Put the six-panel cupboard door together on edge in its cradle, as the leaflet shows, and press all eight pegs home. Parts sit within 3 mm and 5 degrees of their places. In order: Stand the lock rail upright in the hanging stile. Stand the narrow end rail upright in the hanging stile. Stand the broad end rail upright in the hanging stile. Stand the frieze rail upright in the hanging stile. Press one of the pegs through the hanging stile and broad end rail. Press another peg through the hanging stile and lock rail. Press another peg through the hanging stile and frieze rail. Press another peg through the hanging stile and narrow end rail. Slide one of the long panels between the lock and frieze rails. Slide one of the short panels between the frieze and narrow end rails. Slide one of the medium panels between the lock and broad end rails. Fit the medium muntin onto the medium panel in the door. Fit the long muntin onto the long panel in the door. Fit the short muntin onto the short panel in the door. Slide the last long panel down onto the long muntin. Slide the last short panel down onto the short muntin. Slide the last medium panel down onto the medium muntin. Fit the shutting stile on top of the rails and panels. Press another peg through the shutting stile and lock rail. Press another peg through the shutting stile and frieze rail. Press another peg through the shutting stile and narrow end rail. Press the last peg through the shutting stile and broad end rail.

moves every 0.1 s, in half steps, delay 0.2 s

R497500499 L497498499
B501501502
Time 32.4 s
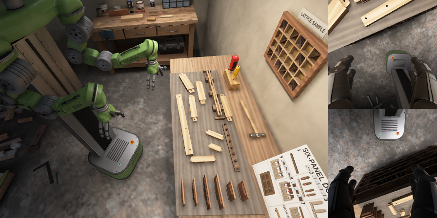C551 R413681370500600500539500592126t518426647i518574647m482574647r482426647e341646378 L467688462500600500461500408126t518574647i518426647m482426647r482574647e393646468

B505502509
B510504518
B515506527
R506500501 B519508536
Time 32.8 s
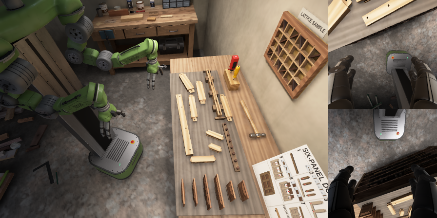C551 R415681371501600500537500593126t518426647i518574647m482574647r482426647e343646378 L467688465500600500463500407126t518574647i518426647m482426647r482574647e393646468

B523510544
B527512551
B530513557
L499500503 B533515564
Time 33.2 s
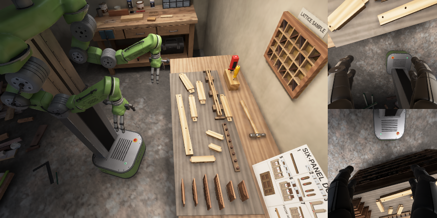C551 R432681380500600500526500597126t518426647i518574647m482574647r482426647e357646379 L472688480500600500474500403126t518574647i518426647m482426647r482574647e398646474

B536516569
B538518573
B540519576
B541519580
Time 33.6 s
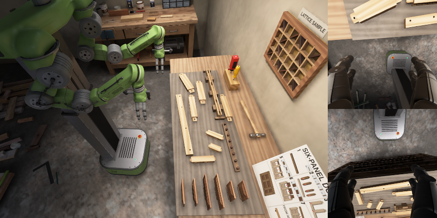C551 R457681401500600500506500600126t518426647i518574647m482574647r482426647e383646384 L477688507500600500494500400126t518574647i518426647m482426647r482574647e404646486

B542519581
B542520580
B542520580
B540519578
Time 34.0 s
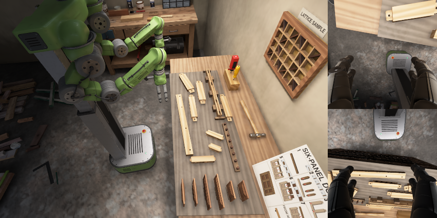C551 R481681433500600500482500598126t518426647i518574647m482574647r482426647e413646398 L475688540500600500518500402126t518574647i518426647m482426647r482574647e409646502

B539518575
B537518572
B535516567
B532514561
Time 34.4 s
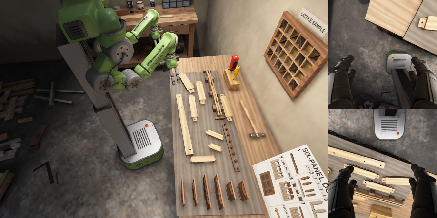C551 R496681468500600500459500591126t518426647i518574647m482574647r482426647e438646418 L465688571500600500541500409126t518574647i518426647m482426647r482574647e410646518

B529513555
L498498497 B525511548
B521509540
B517507532
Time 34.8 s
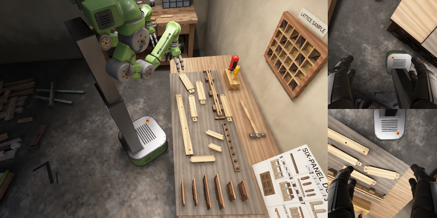C551 R501681494500600500445500583126t518426647i518574647m482574647r482426647e454646439 L454688590500600500555500417126t518574647i518426647m482426647r482574647e408646531

B512505523
B508503515
hold
hold
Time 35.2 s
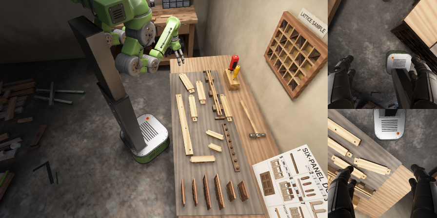C551 R502681512500600500436500577126t518426647i518574647m482574647r482426647e461646451 L444689602500600500564500423126t518574647i518426647m482426647r482574647e405646538

hold
hold
hold
hold
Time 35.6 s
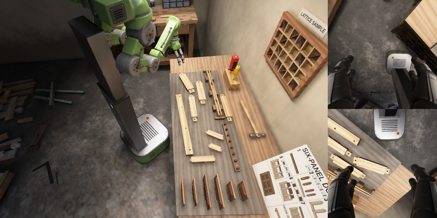C551 R502681512500600500436500577126t518426647i518574647m482574647r482426647e462646452 L444688602500600500564500423126t518574647i518426647m482426647r482574647e405646539

R500502500505508497500t500503500i500498500m500498500r500502500
R501504497512516493500t500508500i500492500m500492500r500508500
R505510492520528487500t500512500i500488500m500488500r500512500
R508516490527538483500t500510500i500489500m500489500r500511500
